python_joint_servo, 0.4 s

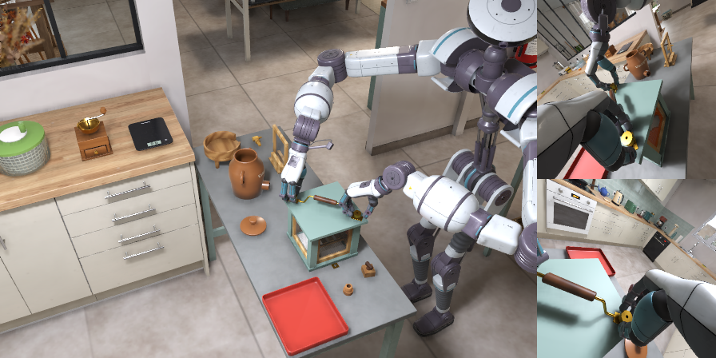R joints 81 42 -80 98 62 -56 24, 736 -82 226, 0 -1 -100, 82 58 -1, 17, tips 21 39 153, 34 77 154, 8 76 154. L joints 70 54 -72 124 56 -61 27, 563 92 228, 1 2 -100, -72 69 1, 32, tips 21 -31 153, 34 -85 154, 9 -84 154. Torso joints 559. Base. Camera 1320 1166 1514, -27 -70 -66, -93 37 -1
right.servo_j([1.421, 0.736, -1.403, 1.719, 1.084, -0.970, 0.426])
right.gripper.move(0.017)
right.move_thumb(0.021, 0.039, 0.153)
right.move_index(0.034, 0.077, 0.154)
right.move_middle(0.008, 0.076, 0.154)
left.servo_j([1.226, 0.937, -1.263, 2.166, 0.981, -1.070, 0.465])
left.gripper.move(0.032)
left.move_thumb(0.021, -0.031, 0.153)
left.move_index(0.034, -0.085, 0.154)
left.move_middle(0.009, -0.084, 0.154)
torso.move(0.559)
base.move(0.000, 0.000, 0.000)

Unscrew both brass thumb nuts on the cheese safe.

right.servo_j([1.488, 0.711, -1.463, 1.544, 1.638, -0.918, -0.418])
right.gripper.move(0.002)
right.move_thumb(0.023, 0.060, 0.146)
right.move_index(0.032, 0.065, 0.151)
right.move_middle(0.008, 0.066, 0.150)
left.servo_j([1.311, 0.927, -1.317, 2.006, 1.502, -0.979, -0.329])
left.gripper.move(0.034)
left.move_thumb(0.021, -0.030, 0.153)
left.move_middle(0.009, -0.085, 0.154)
